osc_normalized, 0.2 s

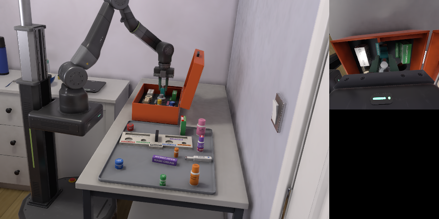R 462 292 928, 1 0 -100, 100 9 0, 25. Camera 800 -1412 1511, -17 91 -38, 98 21 6

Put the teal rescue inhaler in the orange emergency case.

[0.003, 0.000, -0.054, 0.000, 0.000, 0.000, 0.62]
